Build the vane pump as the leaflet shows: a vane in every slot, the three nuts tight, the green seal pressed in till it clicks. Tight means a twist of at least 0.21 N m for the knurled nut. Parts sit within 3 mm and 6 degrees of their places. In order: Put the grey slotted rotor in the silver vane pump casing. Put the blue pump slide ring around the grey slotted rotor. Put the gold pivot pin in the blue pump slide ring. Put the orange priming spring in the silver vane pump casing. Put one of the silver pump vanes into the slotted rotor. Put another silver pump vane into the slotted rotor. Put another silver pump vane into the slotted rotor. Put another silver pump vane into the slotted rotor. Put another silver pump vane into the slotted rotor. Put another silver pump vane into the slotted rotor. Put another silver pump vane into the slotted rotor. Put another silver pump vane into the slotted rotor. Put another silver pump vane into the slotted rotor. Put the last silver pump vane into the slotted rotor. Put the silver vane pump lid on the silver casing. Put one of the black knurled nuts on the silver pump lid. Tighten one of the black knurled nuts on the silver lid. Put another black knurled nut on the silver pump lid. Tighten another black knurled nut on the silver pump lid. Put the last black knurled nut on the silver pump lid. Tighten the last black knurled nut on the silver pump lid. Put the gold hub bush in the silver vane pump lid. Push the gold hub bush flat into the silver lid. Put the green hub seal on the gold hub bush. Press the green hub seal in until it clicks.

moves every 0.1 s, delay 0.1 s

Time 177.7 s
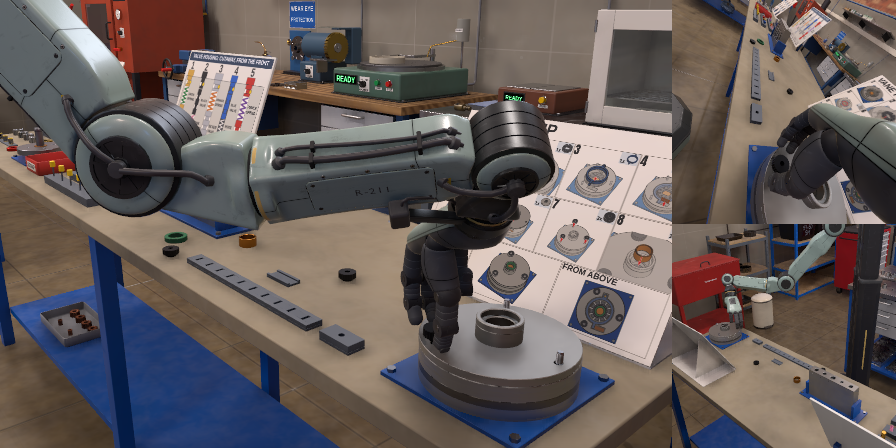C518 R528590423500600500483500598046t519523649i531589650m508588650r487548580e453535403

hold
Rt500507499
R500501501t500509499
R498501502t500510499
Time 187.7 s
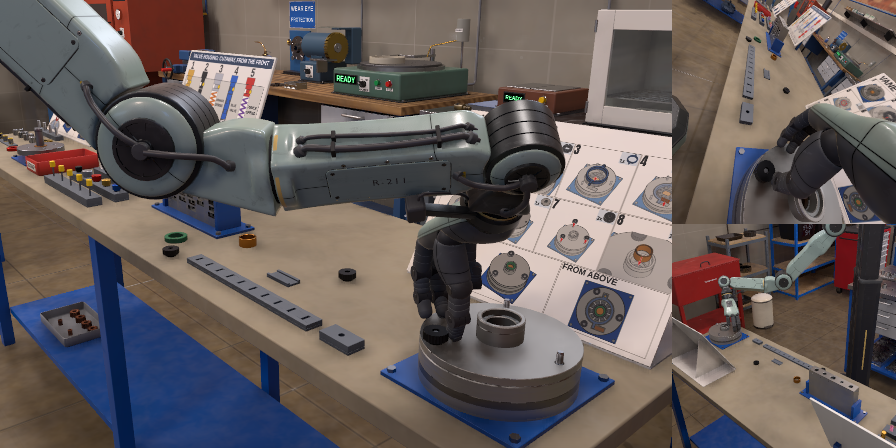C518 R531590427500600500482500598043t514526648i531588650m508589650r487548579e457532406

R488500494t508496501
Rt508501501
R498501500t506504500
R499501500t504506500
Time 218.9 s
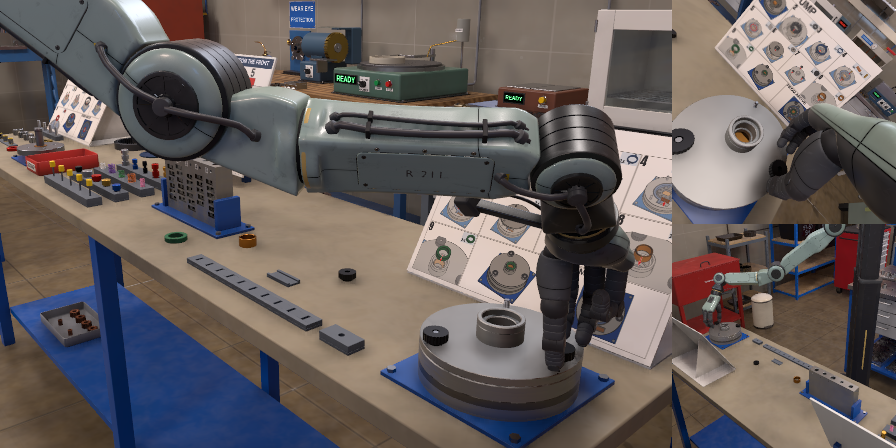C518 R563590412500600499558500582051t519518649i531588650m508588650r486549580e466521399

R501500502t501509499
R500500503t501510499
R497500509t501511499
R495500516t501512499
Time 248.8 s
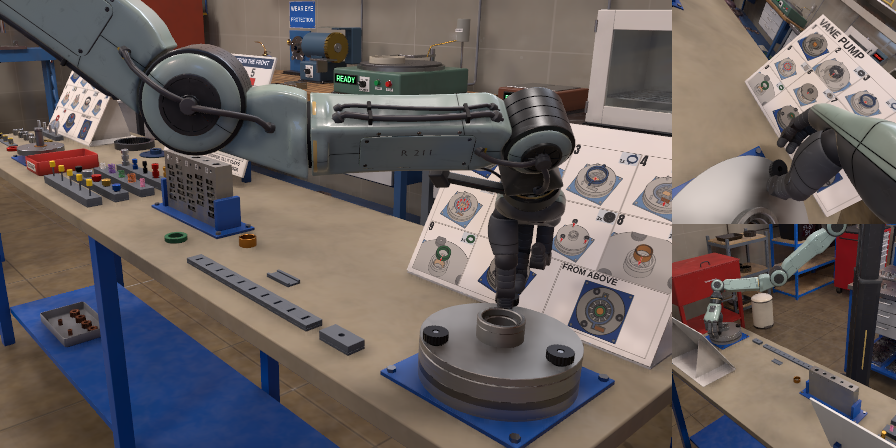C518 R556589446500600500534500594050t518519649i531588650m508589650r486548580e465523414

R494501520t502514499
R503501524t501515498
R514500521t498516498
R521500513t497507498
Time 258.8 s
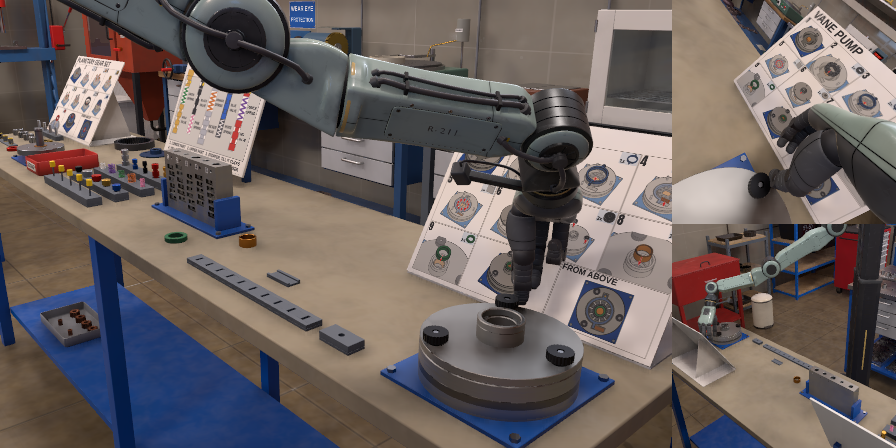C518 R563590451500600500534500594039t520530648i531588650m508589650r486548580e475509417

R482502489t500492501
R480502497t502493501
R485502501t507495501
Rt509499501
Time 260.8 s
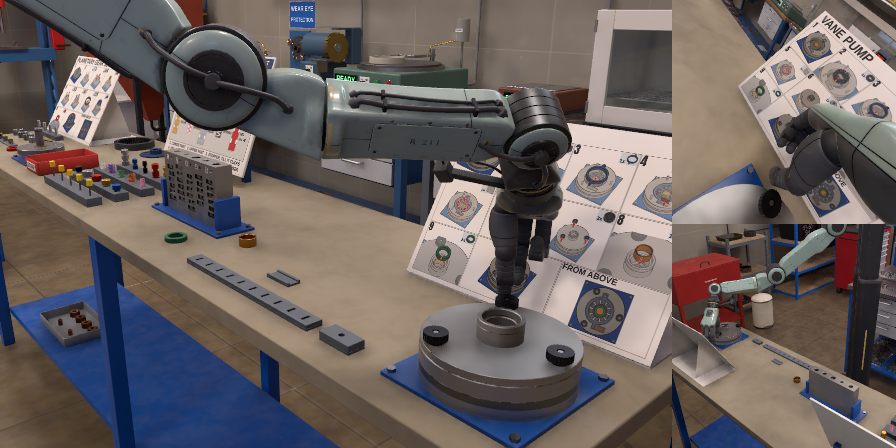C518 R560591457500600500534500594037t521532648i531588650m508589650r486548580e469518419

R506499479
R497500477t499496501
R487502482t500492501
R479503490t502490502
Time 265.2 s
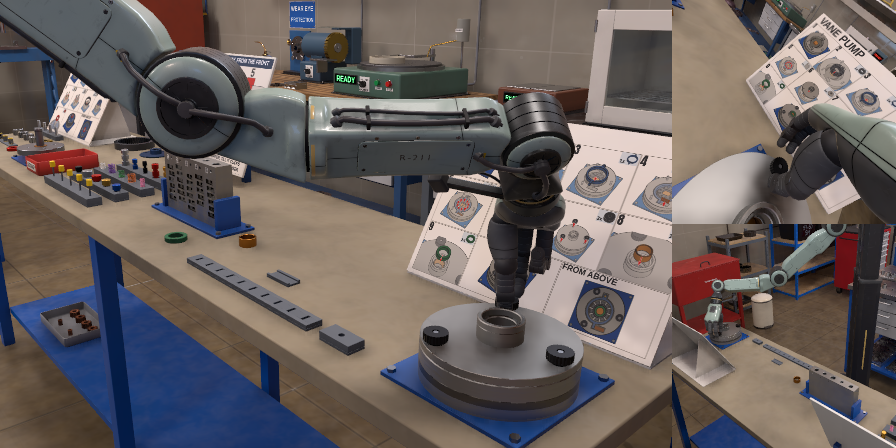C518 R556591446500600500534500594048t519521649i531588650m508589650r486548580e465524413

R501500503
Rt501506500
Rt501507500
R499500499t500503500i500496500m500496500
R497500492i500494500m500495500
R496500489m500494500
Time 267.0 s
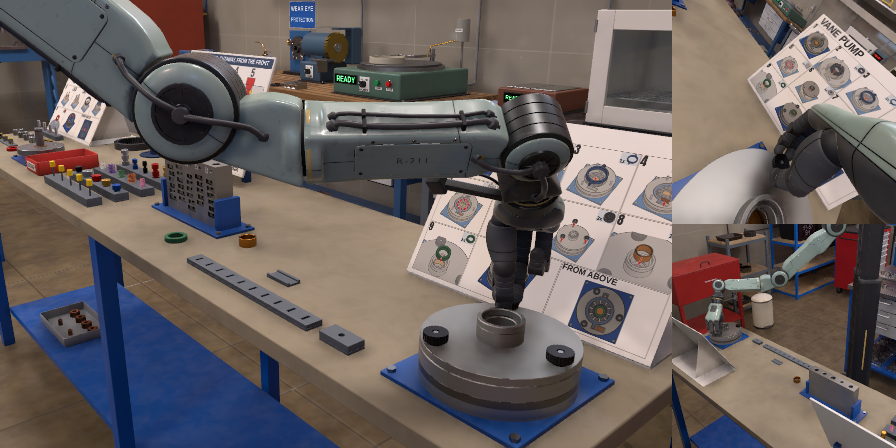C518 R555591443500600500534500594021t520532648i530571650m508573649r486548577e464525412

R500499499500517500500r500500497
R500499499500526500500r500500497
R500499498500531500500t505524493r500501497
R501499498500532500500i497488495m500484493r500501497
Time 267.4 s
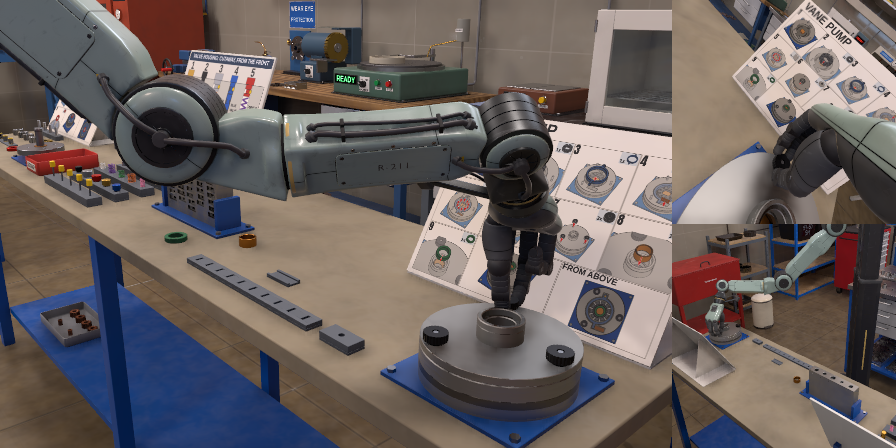C518 R555590443500600500554500584019t516532648i531569650m508573650r486548573e457532413

R501500498500532499500
R500500497499532499500t510524493i497489496m499482492r500501497
R500500496499532500500
R501500496499532500500
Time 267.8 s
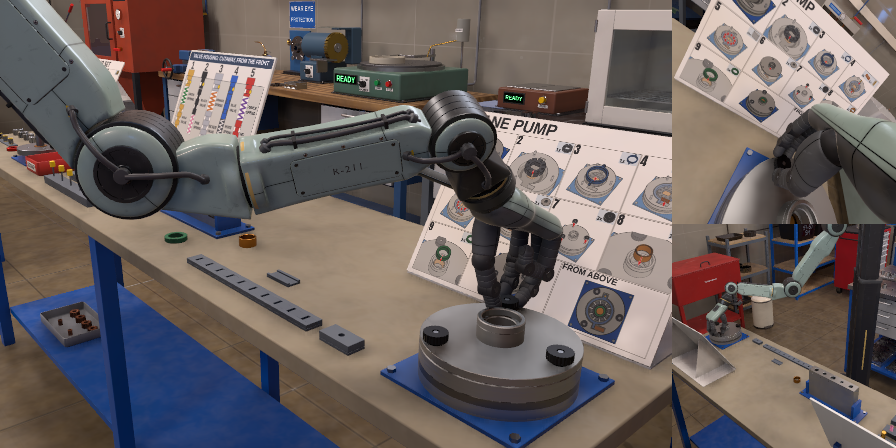C518 R555590444500600501587500550019t516533648i531566649m510575651r486550570e446541417

R501500494499532500500i498493497m498479490r500502498
R501500493499530500500
R500500492499519500500t499516495i499496498m497478490
hold
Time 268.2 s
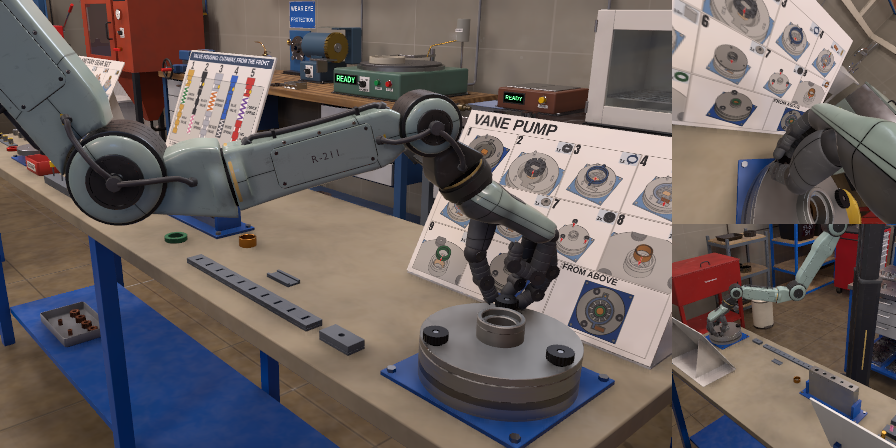C518 R555590445500600501600500506011t524538647i530562648m510575651r486552567e441544422

hold
R499499498500500500500t498518494i499495498m499482493
hold
Rt499521493i499492498m500479492
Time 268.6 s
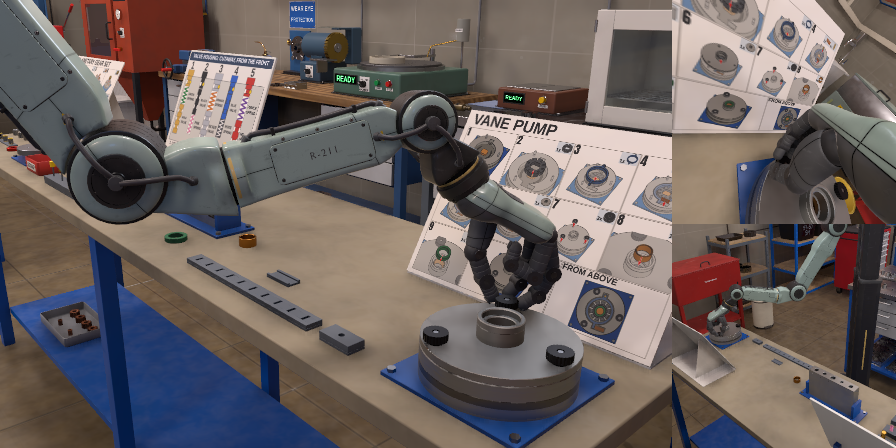C518 R556590445501600501600499501011t524538647i529561647m507575651r486552567e441544423

hold
R499499499500500500500
R499500499t495518494i498492497m499477490
hold
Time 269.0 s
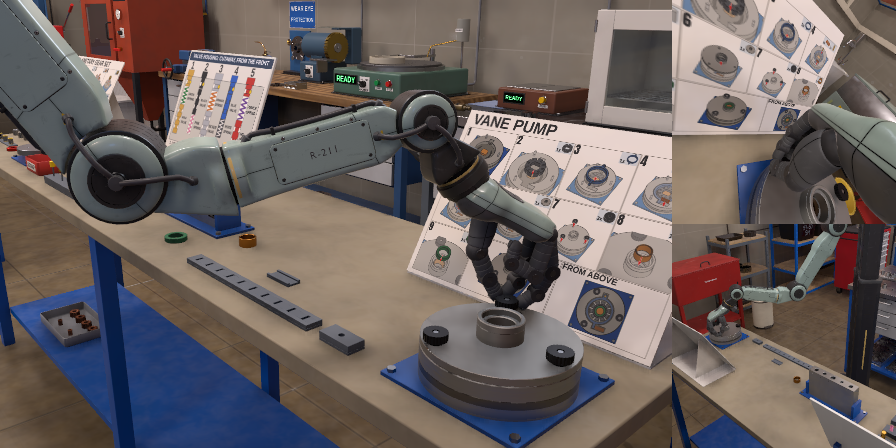C518 R556590445501600501600499501004t526543646i530558647m508574652r486552567e441544423

hold
hold
R499499500500500500500
hold
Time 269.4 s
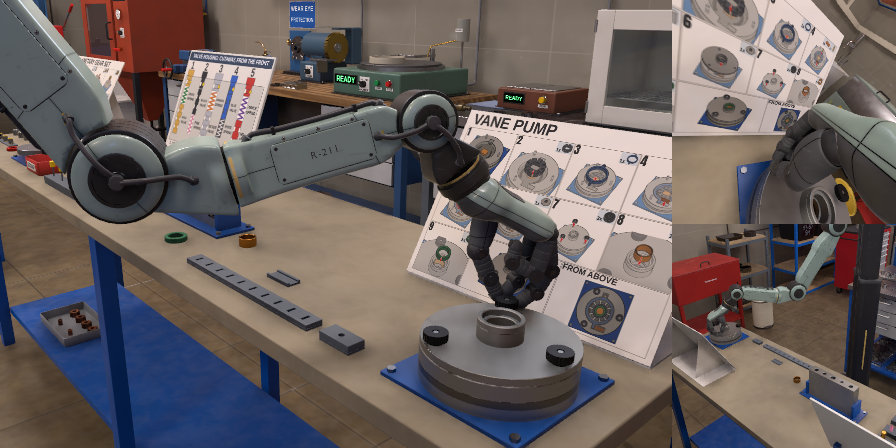C518 R556590446502600502600498501003t526542647i529557647m510573652r486552567e441544423

R499500499t496519493i499493497m497477490
Rt496518493i499494497
Rt497516494i499495498m497483493
Rt498506498i499499500m498492497
Rt500498499i500502500m500500499
Rt500498500i500502500m501501499
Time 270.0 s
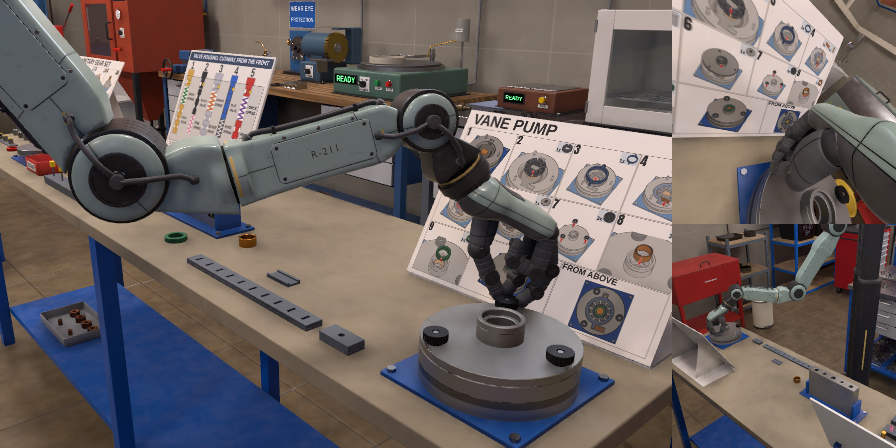C518 R556590446502600502600498501003t526542647i529557648m508572653r486552567e441543423

Rt500498500i500503500
R499500499t499498500m500500499
R499500500t499497500i500503500m500501499
Rt498493501i501508501m500505499r500499502
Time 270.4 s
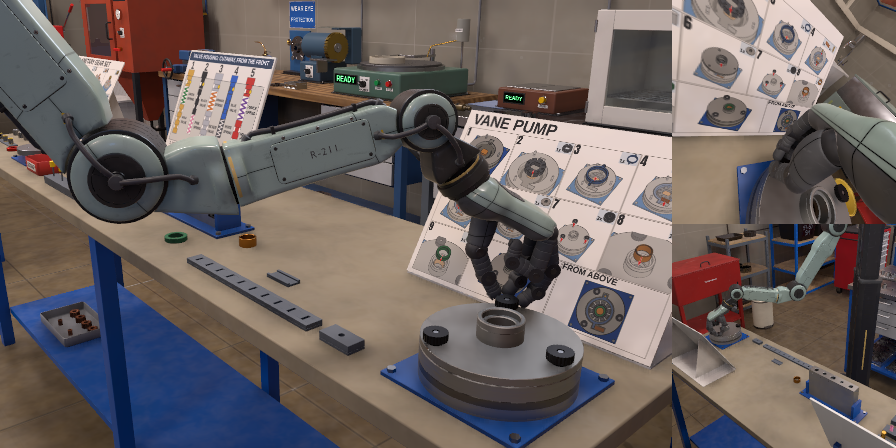C518 R556590446502600502600498501009t526540646i529560648m510575652r486552567e441544423

Rt495488502i501515502m499509498r500497507
Rt495487502i501520502m499511498r500497508
Rt496487501i500517501m499510499r500498508
Rt498493501i500513501m499505500r500499506
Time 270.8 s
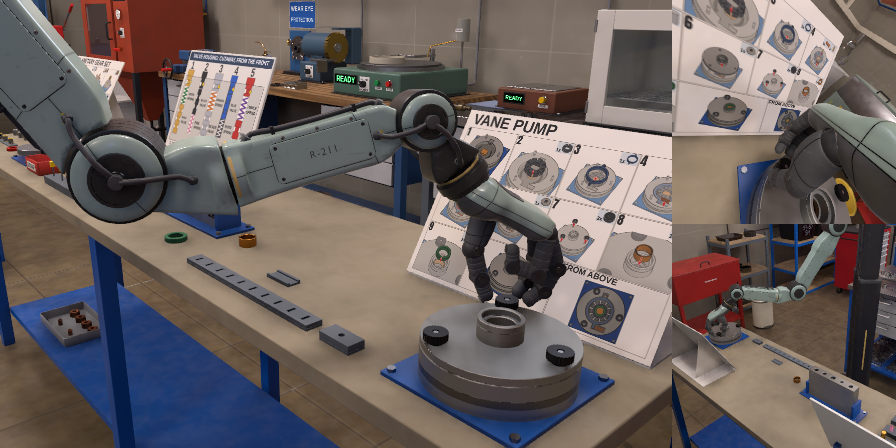C518 R556590446502600502600498501035t521527648i530578650m509585650r486549574e441544423

hold
Rt499501500
Rt499502500r500500501
R499495496499501501500t499503500
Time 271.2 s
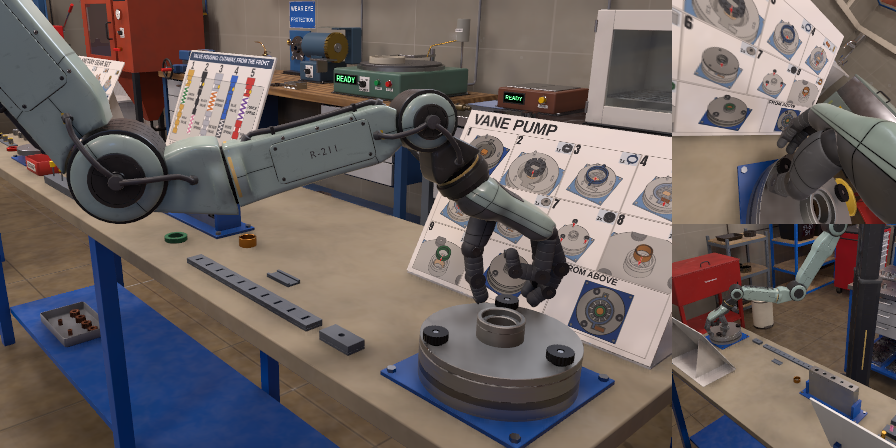C518 R556590446502600502600498501046t520522649i530587650m508588650r486548579e441544423

R497488491498502502500
R491482498499501501500t500501500
R485479512500499500500
R476482525500498500500
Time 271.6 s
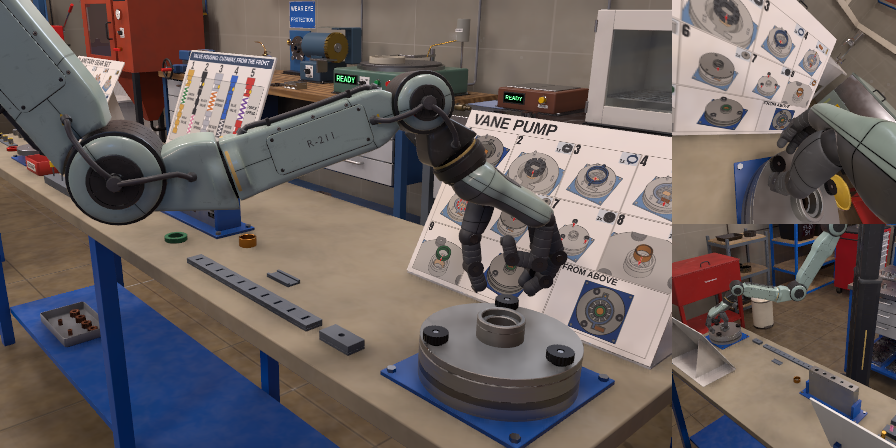C518 R553584445500600500600500500044t519525649i530587650m508588650r486548579e441544423

R469486533500498500500
R466491536500498501500
R465494537500498501500
R465497537500497501500
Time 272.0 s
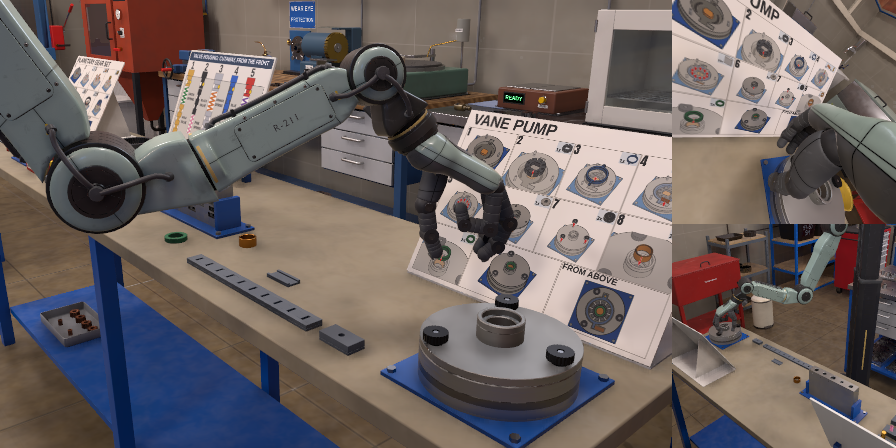C518 R540578459501600500600499503044t519525649i530587650m508588650r486548579e433548427

R464499537500497501500
R464500538500498501500
R464501538500498501500
R465501538500497501500
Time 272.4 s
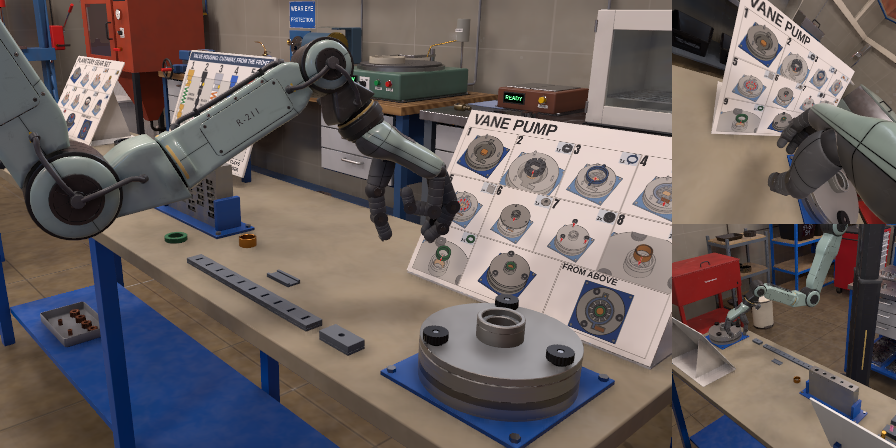C518 R524578476501600500600499506044t519525649i530587650m508588650r486548579e424551431

R465502538500497501500
R465503537500498500500
R464504537500498500500
R464504537500497501500
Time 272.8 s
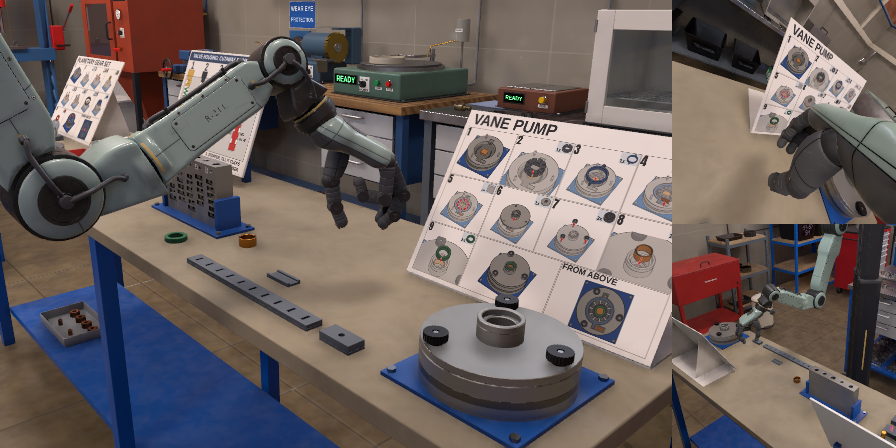C518 R508579492501600499600499510044t519525649i530587650m508588650r486548579e416553435

R465504536500497501500
R466506536
R465507537501498501500
R465507537501497501500
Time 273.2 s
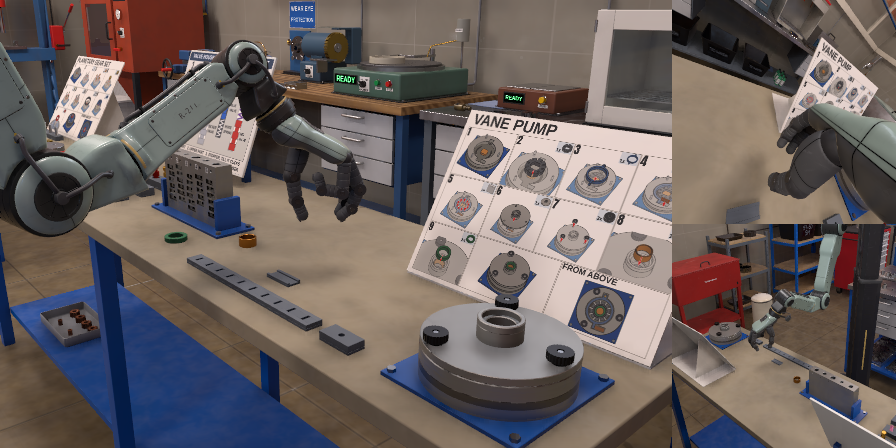C518 R492581509501600499599500513044t519525649i530587650m508588650r486548579e411553439

R466507536500497500500
R466508536500497500500
R465510536
R465512536501498501500
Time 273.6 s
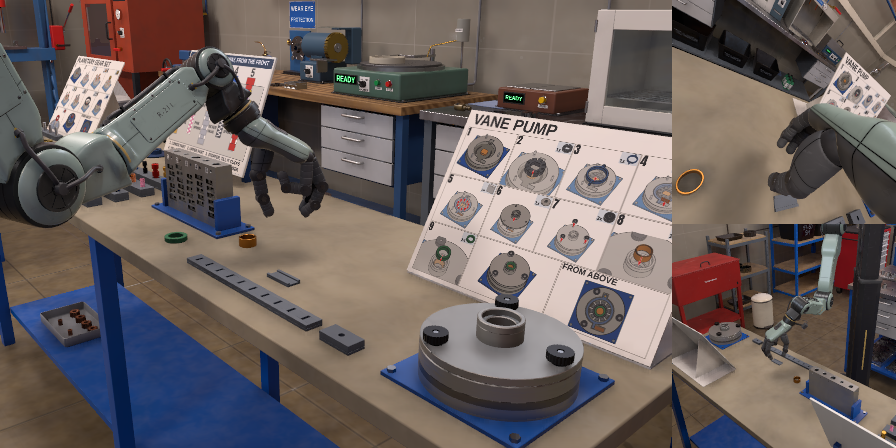C518 R477584525501600499599499517044t519525649i530587650m508588650r486548579e406553444

R466513535501497501500
R469516533
R472519529500498500500
R479519521
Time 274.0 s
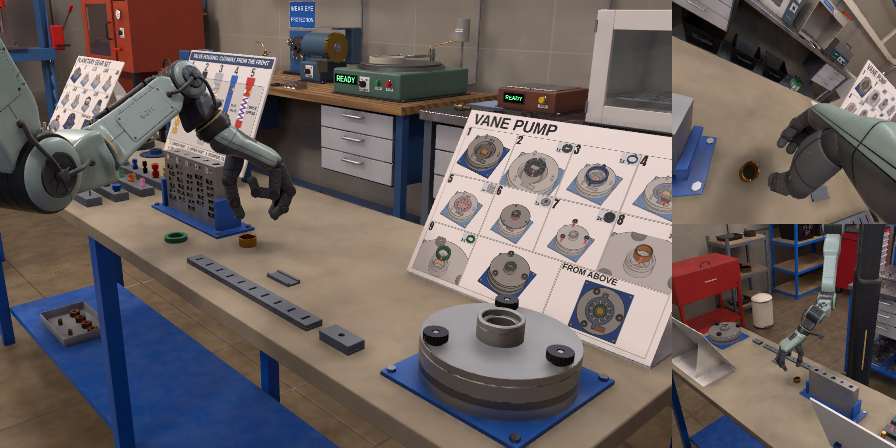C518 R462591541500600499598500520044t519525649i530587650m508588650r486548579e403551451

R488516511
R496510504
R499504501
R500500500
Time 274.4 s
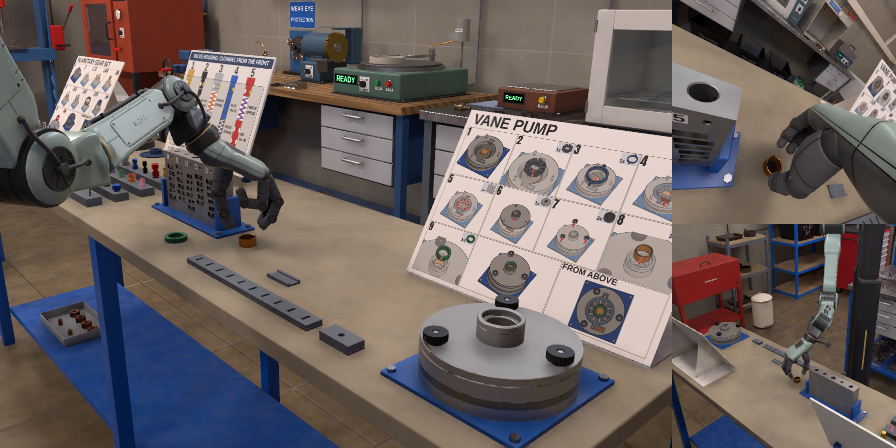C518 R458597545500600499598500521044t519525649i530587650m508588650r486548579e401550454

hold
hold
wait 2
R502499499
hold
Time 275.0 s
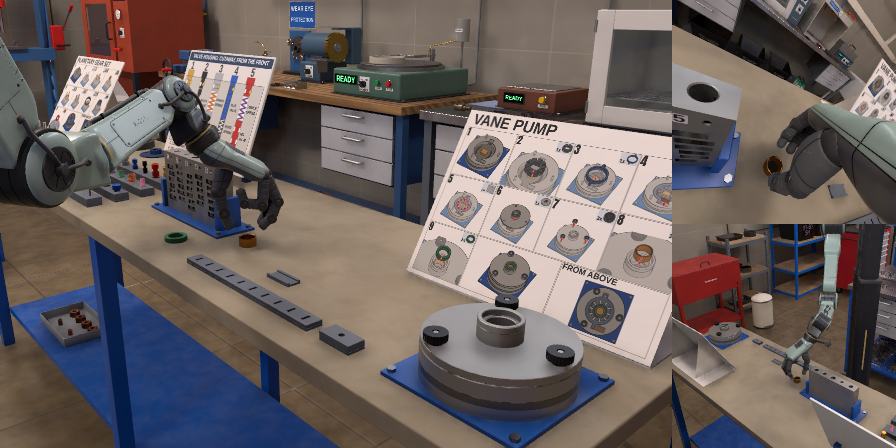C518 R458597545500600500598500521044t519525649i530587650m508588650r486548579e401550454

hold
R500508499
R501515498
R501516499
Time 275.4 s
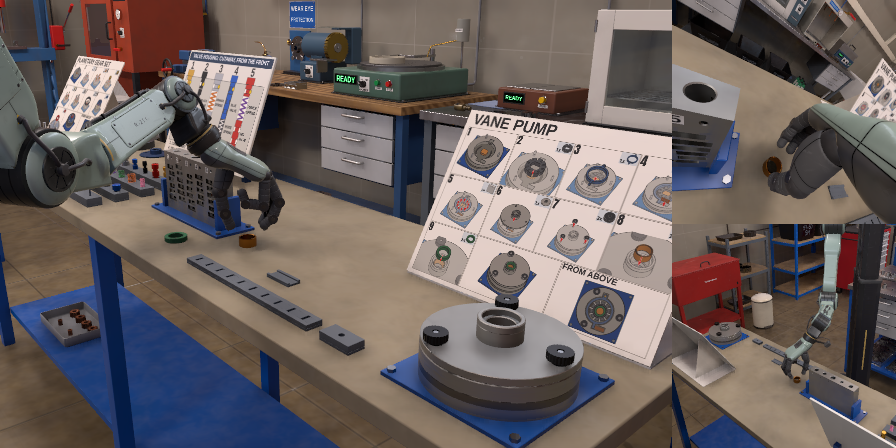C518 R458598545500600500598500521044t519525649i530587650m508588650r486548579e401550454

R500514499
R499508499
hold
R500499501
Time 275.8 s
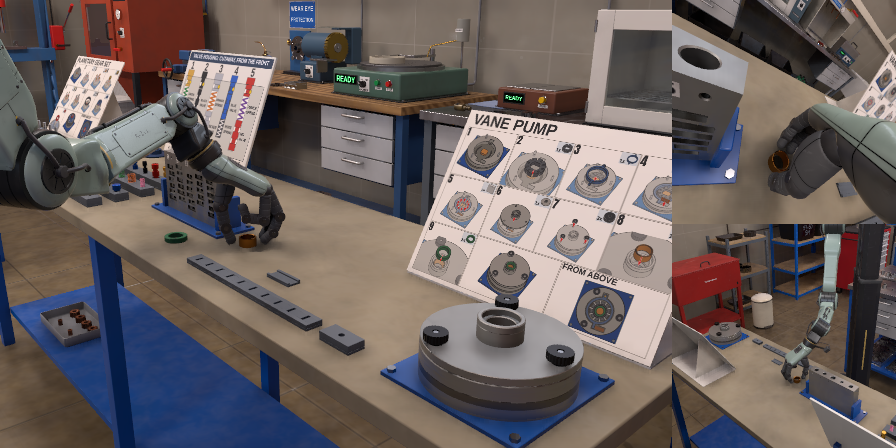C518 R458604545500600499598500521044t519525649i530587650m508588650r486548579e401550453

R500500501
hold
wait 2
Rt500504500i500495500m500496500
Rt500505500i500494500m500495500
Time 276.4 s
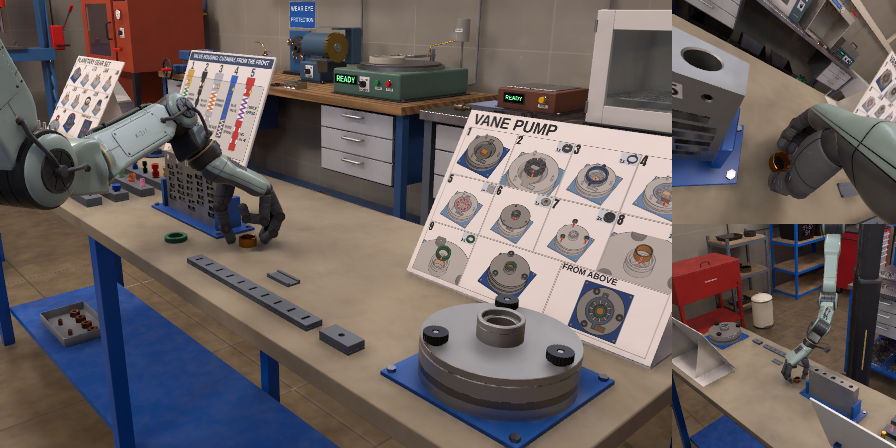C518 R458604545500600500598500521044t519525649i530587650m508588650r486548579e401550453

Rt500505500i500494500m500495500
Rt500505500i500494500m500495500
Rt500504500i500494500m500495500
Rt500505500i500494500m500495500
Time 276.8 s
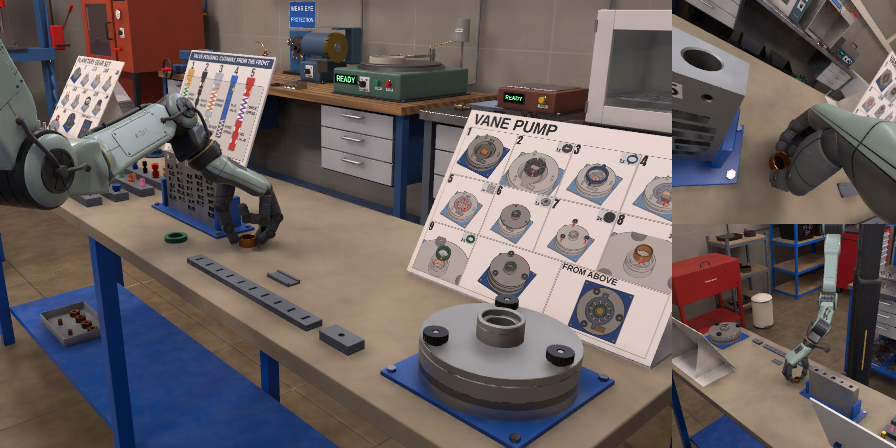C518 R458604545500600500598500521030t520531649i530579650m508581650r486548579e401550453

Rt500500499i500498500m500495500
Rt500503499i500497499m500499499
Rt500507498i500496498m500498498r500500498
Rt501511498i500495498r500500496
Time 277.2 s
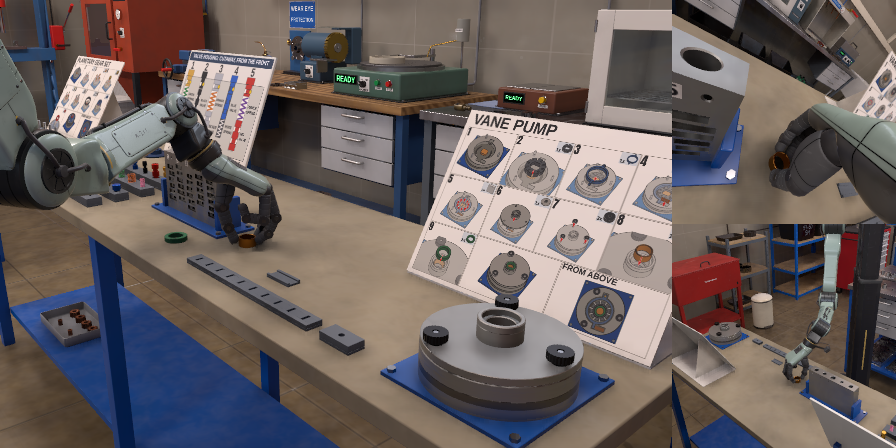C518 R458604545500600500598500521028t519530649i531577650m508578650r486548579e401550453

R501495498t501510498m500497499
R504486495r500500496
R510479487r500500497
R518477475t501508499i499495499r500500497
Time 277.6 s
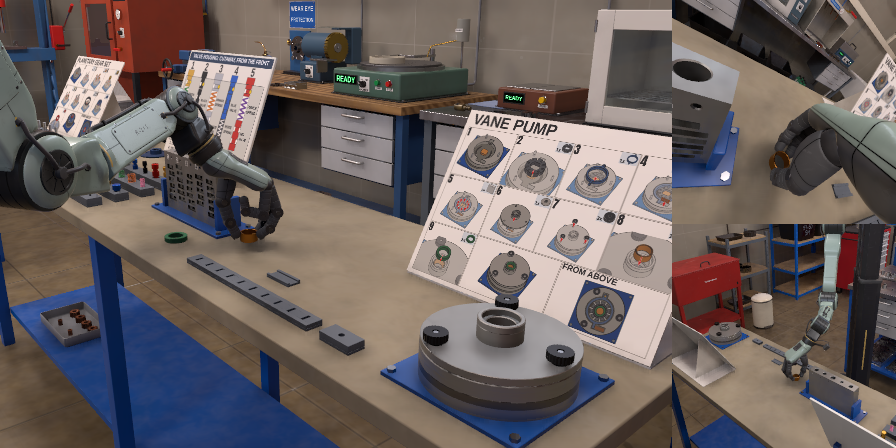C518 R459600543500600500598500521026t519532648i531577650m508579649r486548574e401550452

R525478467r500501497
R529480462
R530482461r500501497
R530485461
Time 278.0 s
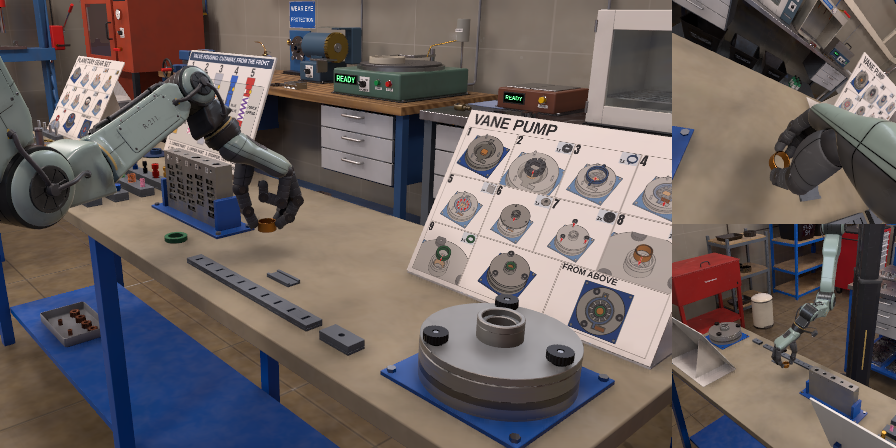C518 R471591528500600500598500521026t519532649i531577650m508579650r486549571e403553444

R530487460500501500500r500501497
R530487459
R530488459
R531489459499501500500t502508498r500502499
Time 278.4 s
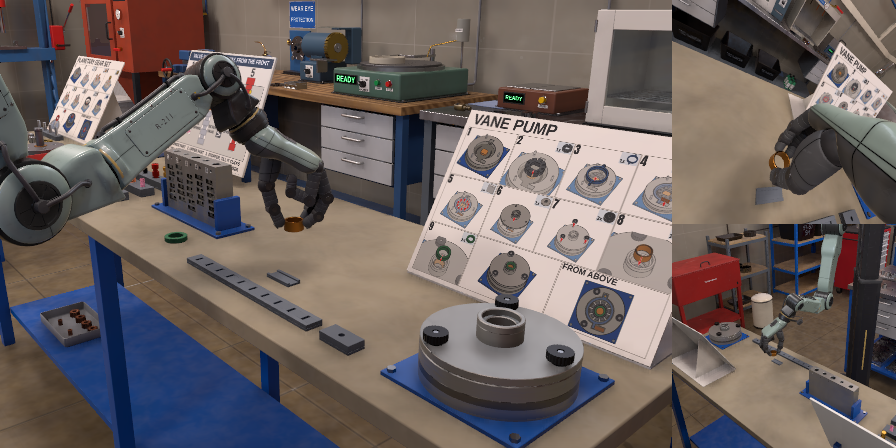C518 R484585510500600501598500520026t519532649i531577650m508579650r486550568e405555436

R531490459
R531491459
R531492459
R531491459
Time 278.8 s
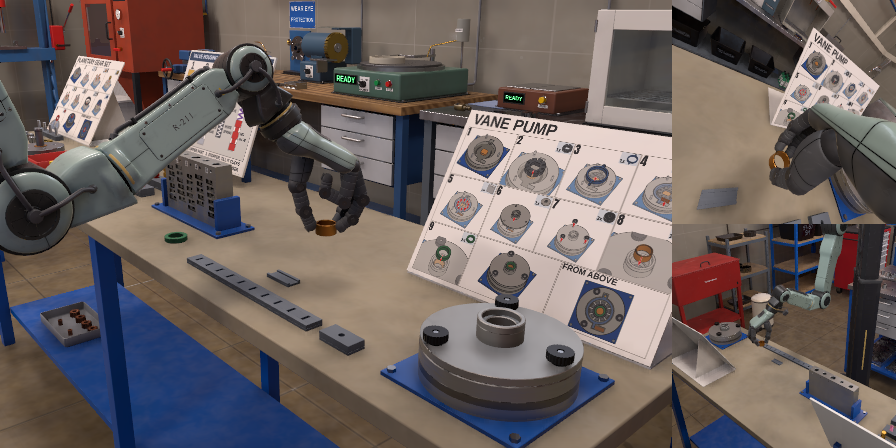C518 R498580492499600500598500520026t520532649i531577650m508578649r486552567e408556431

R531492459
R531493459
R531494459
R531494459500501499500
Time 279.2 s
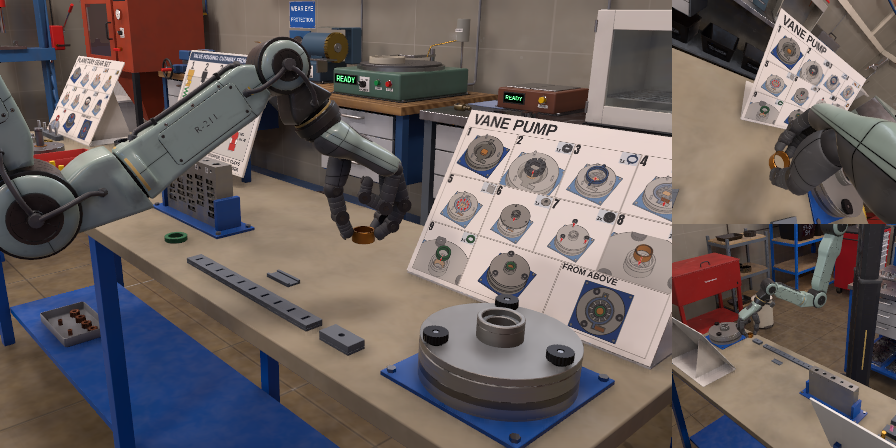C518 R512577473499600500598500520026t520532649i531577650m508578649r486552567e413555427

R531495459
R531496458499501500500
R532496458
R532497458
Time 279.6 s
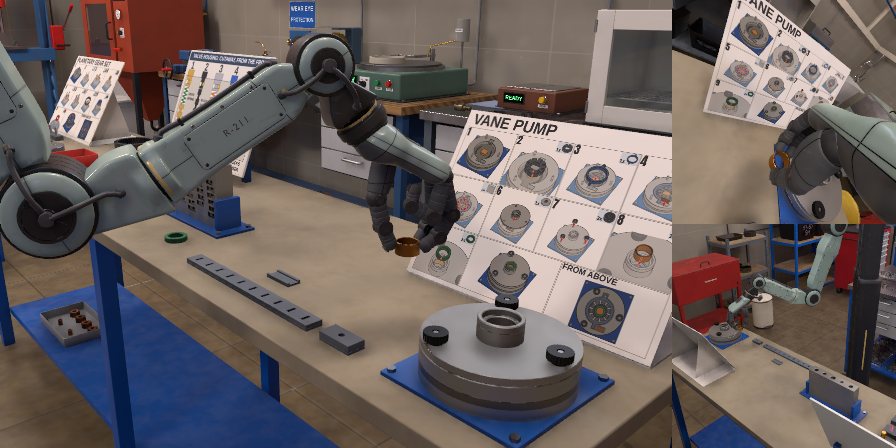C518 R525575454499600500598501519026t520532649i531577650m508578649r486552567e421553423

R531499459500501499500
R531501459
R530504460
R528508462
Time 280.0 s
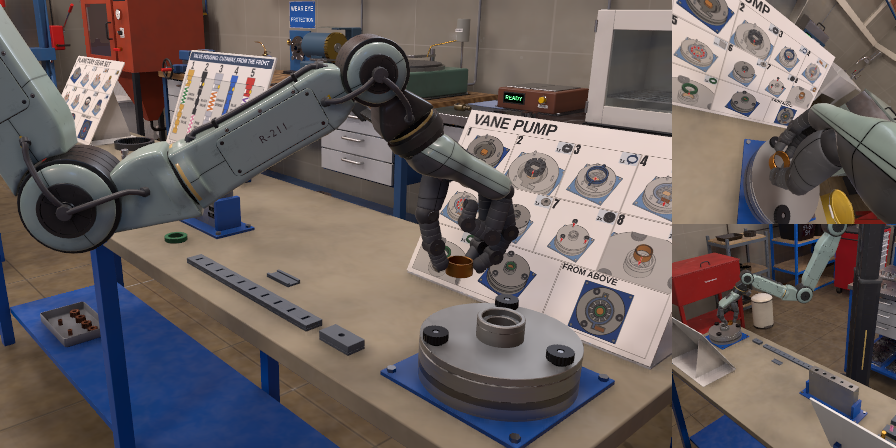C518 R540575436500600500598500518026t520532649i531577650m508578649r486552567e430550418

R522512470
R513514481
R506511492
R502505498
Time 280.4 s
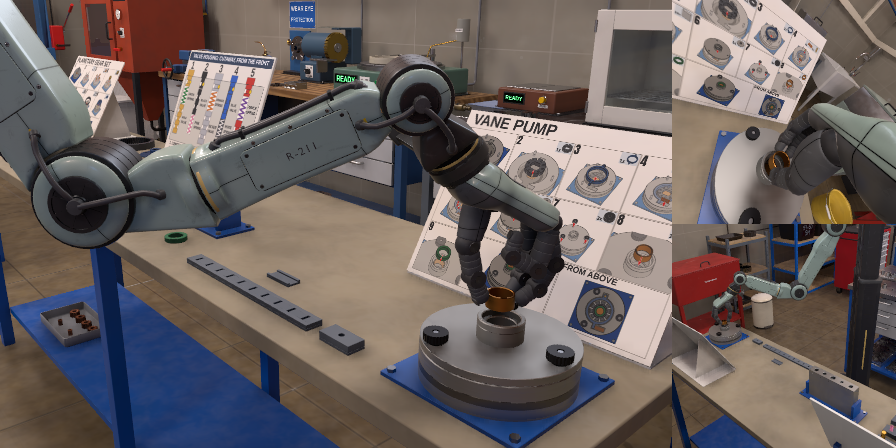C518 R548581424499600500598501518026t520532649i531577650m508578649r486552567e437547413

hold
hold
hold
R499500501
R500501501
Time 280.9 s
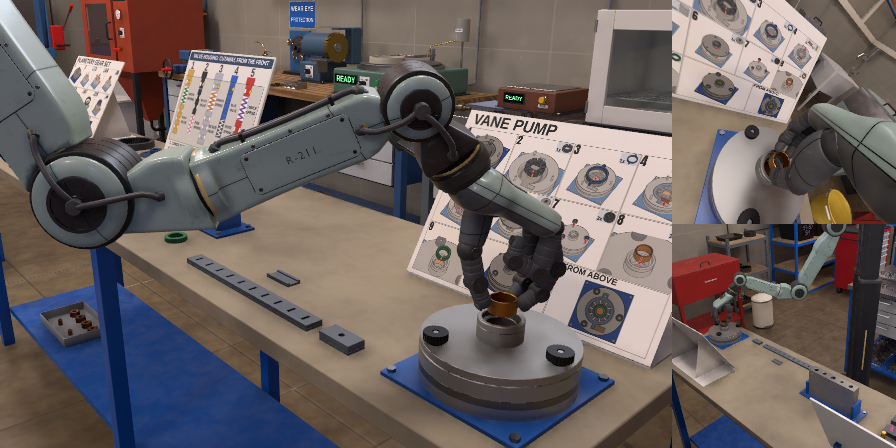C518 R548581424500600500598500518026t520532649i531577650m508578649r486552567e437547413

R500504500500501500500t500508498
R500505500
R500505500
R500504500
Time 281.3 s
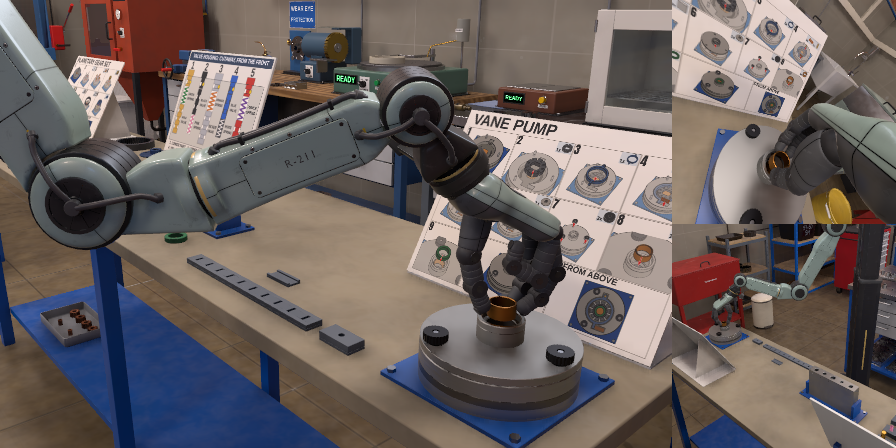C518 R548583424500600500599500517026t520532648i531577650m508578649r486552567e436547413

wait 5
R500499499
hold
hold
hold
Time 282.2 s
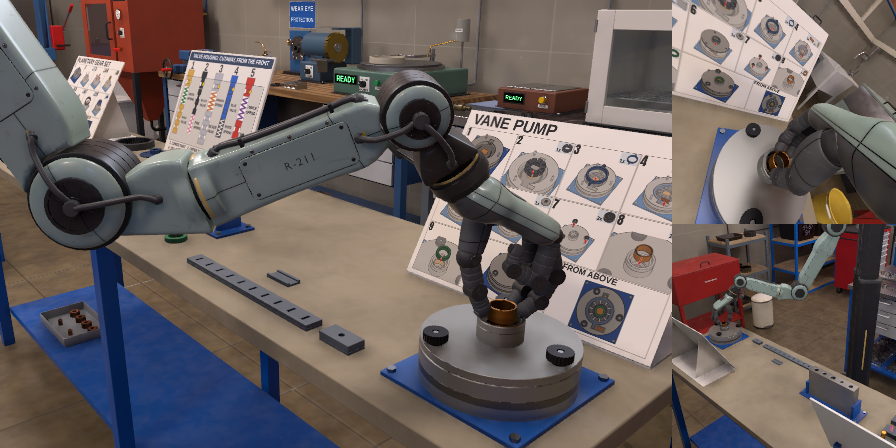C518 R548584424500600500599500517026t520532648i531577650m508578649r486552567e436547413

R501500500
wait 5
R499500500
hold
hold
hold
Rt500504499i499497499m500499499
Rt501500500i500499500m500499500
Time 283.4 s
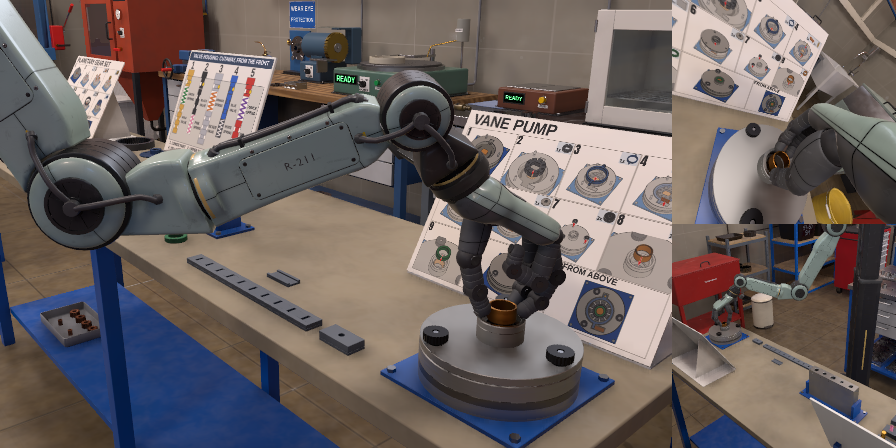C518 R548584424500600500599500517026t520532648i531577650m508578649r486552567e436547413

Rt500499500i500501500m500501500
hold
Rt500499500i500502500m500502500
hold
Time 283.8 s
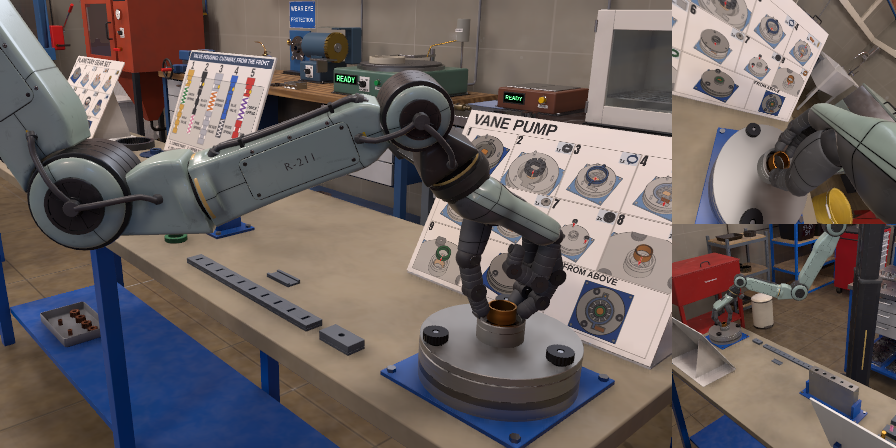C518 R548584424500600500599500517029t520530649i531578650m508579650r486552567e436547413

Rt500496500i500504500m500504500
Rt500497500i500506500m500504500r500498505
Rt500498500r500499506
Rr500499506
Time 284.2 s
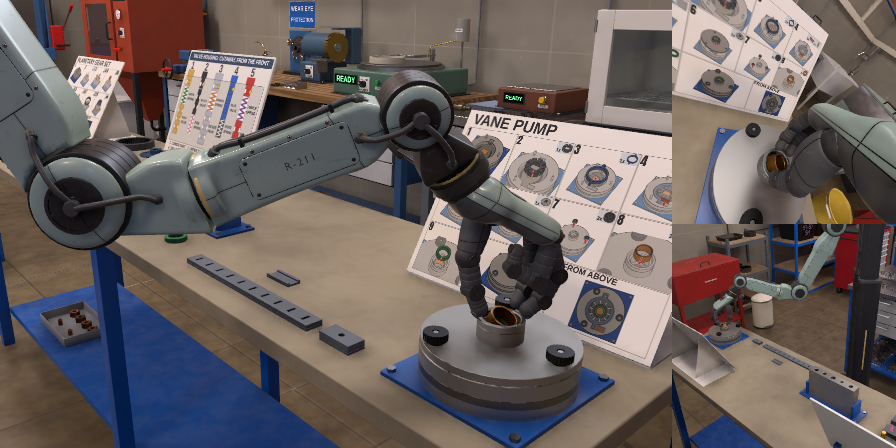C518 R548584424500600500599500517036t520528649i531582650m508583650r486552568e436547413

R500497500r500499506
R500492500r500499505
R500489500i499500500r500498505
R499489500
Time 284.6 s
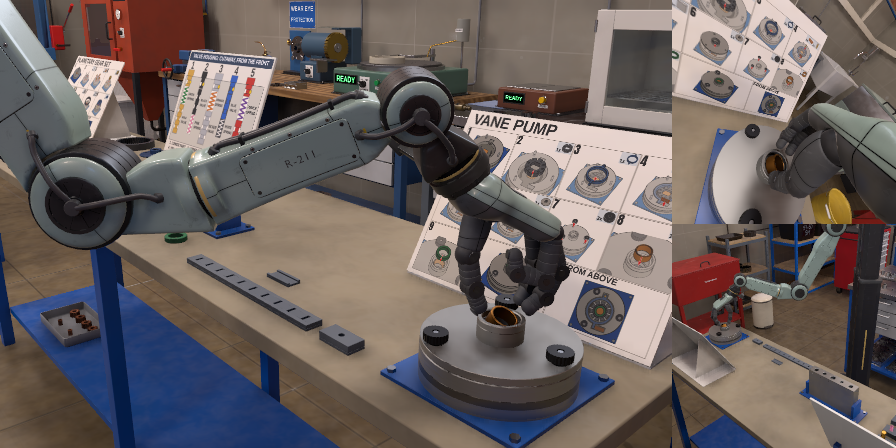C518 R548582424500600500599500517038t520527649i531585650m508584650r486550576e436547413

R500492500r500499502
hold
hold
hold
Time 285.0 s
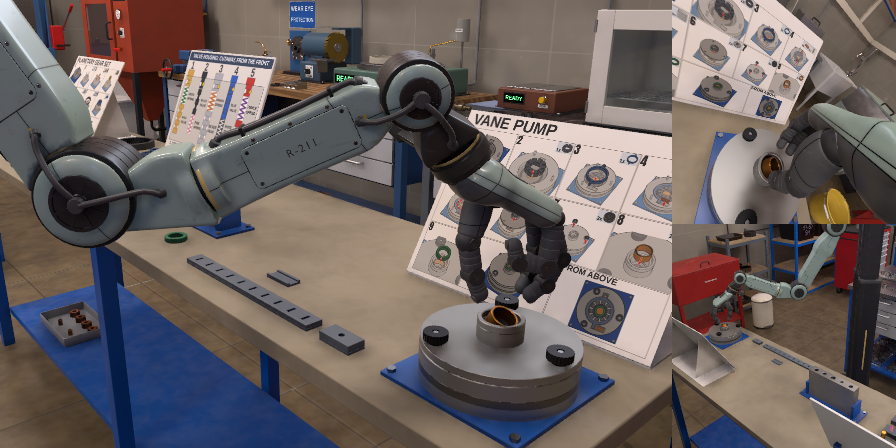C518 R548579424500600500599500517038t520527649i530585650m508584650r486548580e437547413

hold
Rt505503501i501505500m500501501
Rt534519497i502527499m500516504r500499508
Rt557542483i503554491m500549502r498510539
Rt556563462i503574471m499572490r494559563
Rt525572448i502557469m498573474r491612538
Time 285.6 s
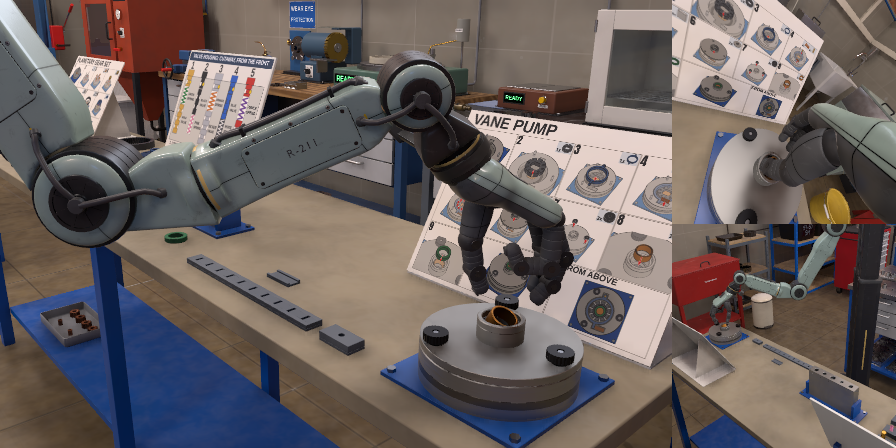C518 R548579424500600500599500517045t553544646i532612650m508603654r487547592e437547413

Rt493559455i500529478m498545477r493614496
Rt482536471i500508492m498520485
Rt493512489i498497503m499504497
Rt497494505i493475521m499474515r500495504
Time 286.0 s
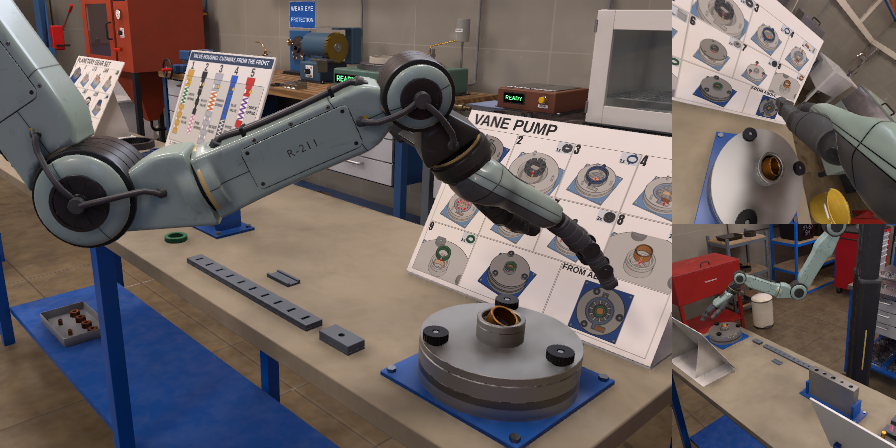C518 R548579424500600500599500517032t574620591i534668620m506675630r477668623e437547413

Rt495475515i488436533m499418517r502448525
Rt480458516i491405525m501385478r507394507
Rt466447504i496417509m503409447r508392460
Rt466455496i501452497m502458447r506431441
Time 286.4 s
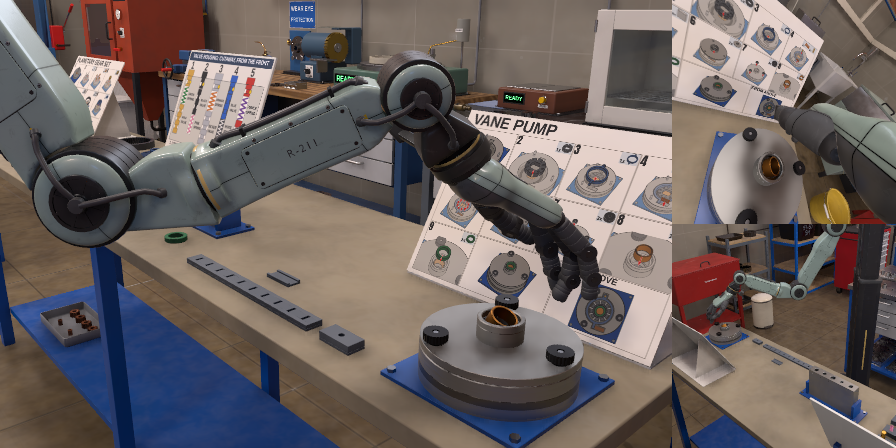C518 R548579424500600500599500517000t564601603i522608653m505594645r480616643e437547413

Rt477471493m501492474
Rt489487497i501495498m501499491
Rt495497496i500497499r501500493
R499500499501500498500t498499498i500498499
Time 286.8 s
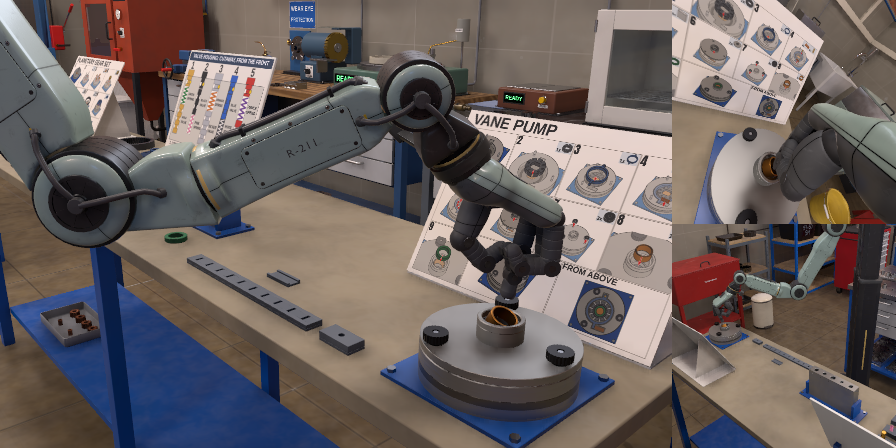C518 R548579424500600500599500517000t531555600i523561650m508553591r486547585e437547413

R498501498502500494500t497499497i500498500r500501496
R497502496504500490500i501497499
R496503495507500487500i500498500
R495504495508500486500
